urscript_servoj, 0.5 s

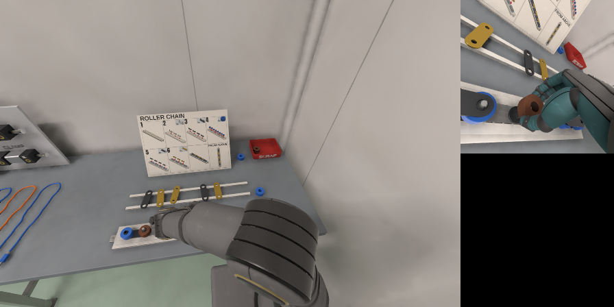R joints -85 14 -28 125 -43 48 118, 331 233 67, 0 0 -100, 87 -50 0, 33, tips 12 15 104, 17 61 106, 3 61 105. Torso joints 552. Base. Head -8 43. Camera 21 148 670, 72 -10 -68, -14 -99 0
servoj([-1.4771, 0.2409, -0.4962, 2.1900, -0.7432, 0.8463, 2.0545])
rq_move(151)
set_thumb([0.012, 0.015, 0.104])
set_index([0.017, 0.061, 0.106])
set_middle([0.003, 0.061, 0.105])
set_torso([0.552])
set_base([0.000, 0.000, 0.0000])
set_head([-0.1379, 0.7517])

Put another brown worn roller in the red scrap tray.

servoj([-1.2747, 0.2047, -0.6369, 2.2009, -0.8789, 0.6861, 1.8620])
rq_move(198)
set_thumb([0.014, 0.029, 0.101])
set_index([0.017, 0.052, 0.104])
set_middle([0.003, 0.057, 0.104])
